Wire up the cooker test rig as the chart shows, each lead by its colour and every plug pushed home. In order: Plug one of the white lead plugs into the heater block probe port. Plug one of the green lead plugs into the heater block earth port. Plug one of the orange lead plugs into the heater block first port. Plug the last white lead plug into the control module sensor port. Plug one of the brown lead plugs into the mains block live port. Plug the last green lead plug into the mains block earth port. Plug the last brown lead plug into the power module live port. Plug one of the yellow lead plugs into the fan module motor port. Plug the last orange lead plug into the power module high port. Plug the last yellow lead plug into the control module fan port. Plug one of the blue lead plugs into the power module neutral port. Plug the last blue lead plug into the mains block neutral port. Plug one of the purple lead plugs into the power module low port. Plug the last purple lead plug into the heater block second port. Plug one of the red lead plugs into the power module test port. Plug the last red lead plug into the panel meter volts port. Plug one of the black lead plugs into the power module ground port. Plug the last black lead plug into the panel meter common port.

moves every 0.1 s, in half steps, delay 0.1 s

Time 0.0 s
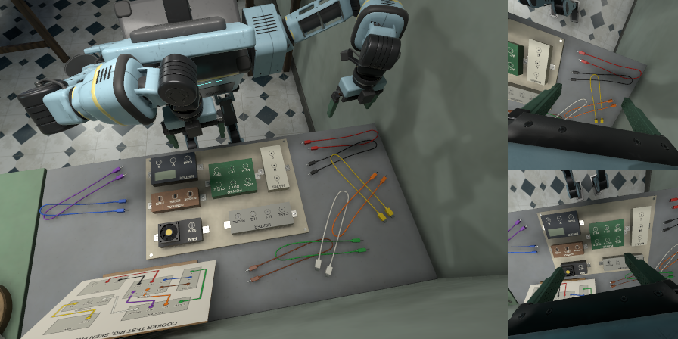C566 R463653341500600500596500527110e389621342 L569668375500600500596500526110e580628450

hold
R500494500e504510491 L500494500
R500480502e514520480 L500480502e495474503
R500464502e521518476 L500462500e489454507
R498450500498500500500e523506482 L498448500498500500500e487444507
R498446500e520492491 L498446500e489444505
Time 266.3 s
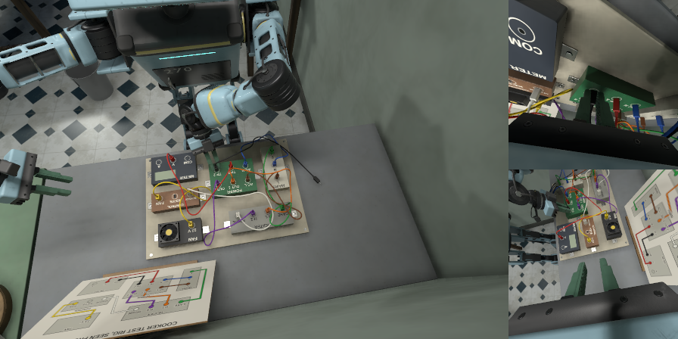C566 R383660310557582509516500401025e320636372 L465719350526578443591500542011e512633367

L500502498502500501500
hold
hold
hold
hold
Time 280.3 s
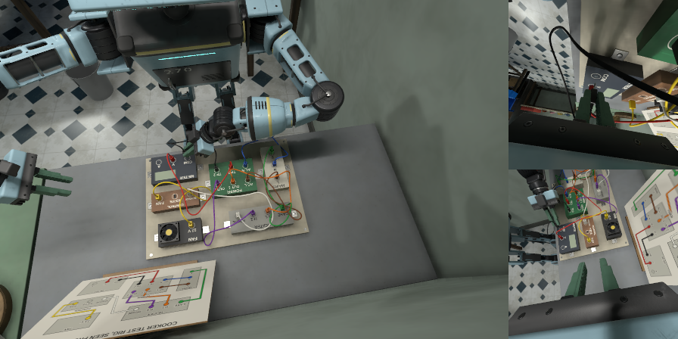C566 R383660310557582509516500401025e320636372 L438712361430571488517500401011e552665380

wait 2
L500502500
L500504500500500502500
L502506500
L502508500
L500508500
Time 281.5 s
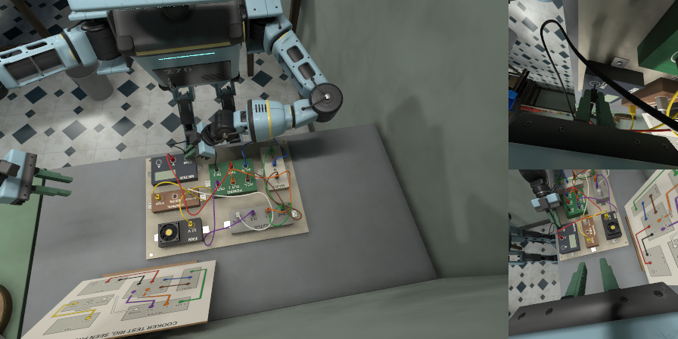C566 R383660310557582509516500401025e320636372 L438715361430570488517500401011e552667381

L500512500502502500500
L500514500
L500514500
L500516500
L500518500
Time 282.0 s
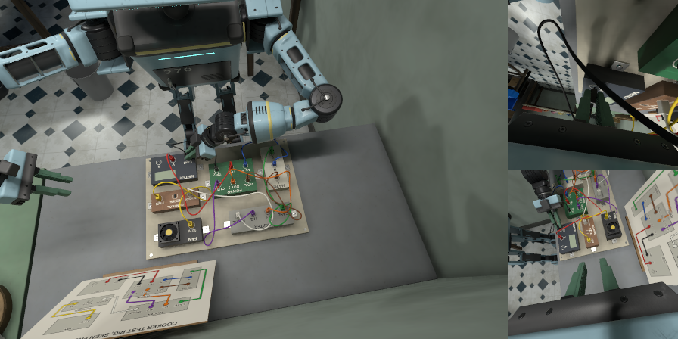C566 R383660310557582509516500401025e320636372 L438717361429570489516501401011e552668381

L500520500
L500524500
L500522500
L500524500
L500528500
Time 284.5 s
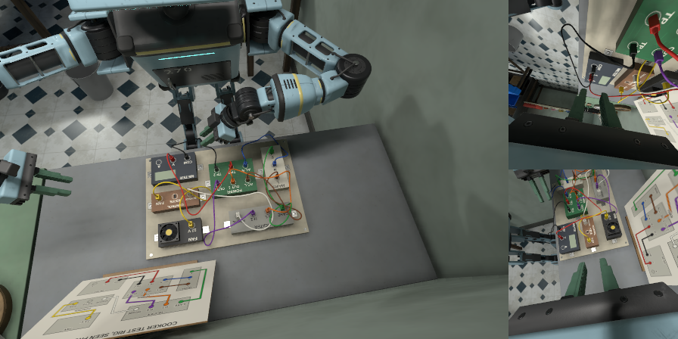C566 R383660310557582509516500401025e320636372 L457688364430570488517500401025e569649394

L502440501e503472503
L500468500e496484499
Le502494501
hold
L500500500
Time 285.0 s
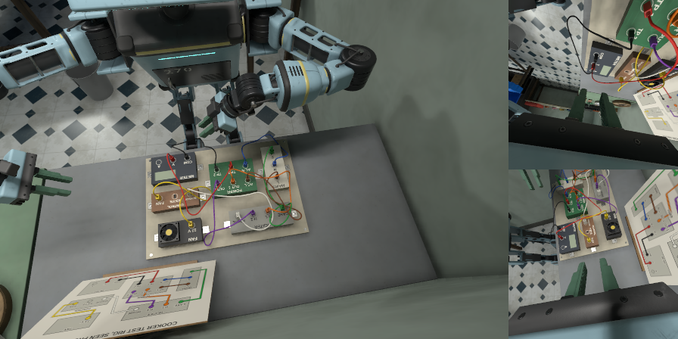C566 R383660310557582509516500401025e320636372 L457680364430570488516500401025e569645394

hold
hold
hold
hold
hold
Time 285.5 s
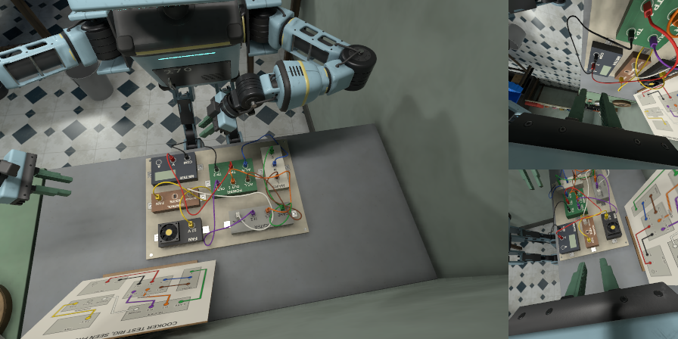C566 R383660310557582509516500401025e320636372 L457679364430570488516500401025e569645394

hold
hold
hold
hold
hold
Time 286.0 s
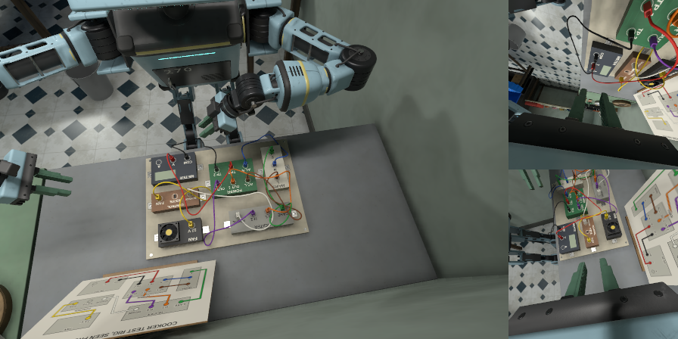C566 R383660310557582509516500401025e320636372 L457679364430570488516500401025e569645394

done
